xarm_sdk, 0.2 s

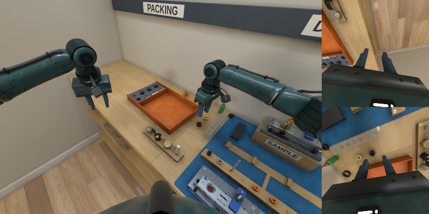R 562 -195 119, -2 0 -100, -63 78 1, 40. L 508 238 208, 12 10 -99, -34 94 5, 40. Base. Head 0 41. Camera 113 0 545, 75 0 -66, 0 -100 0
right.set_servo_cartesian([562.3, -195.4, 118.9, 179.6, -0.9, -141.1])
right.set_gripper_position(308)
left.set_servo_cartesian([507.9, 237.5, 208.3, 176.9, 8.2, -160.6])
left.set_gripper_position(308)
base.move(0.0, 0.0, 0.0)
head.move(0.1, 41.4)

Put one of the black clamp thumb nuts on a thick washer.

right.set_servo_cartesian([577.2, -199.8, 76.5, 179.9, -0.5, -135.2])
left.set_servo_cartesian([507.9, 237.6, 208.2, 176.9, 8.1, -160.6])
base.move(-0.2, 0.0, 0.0)
head.move(-0.1, 41.2)
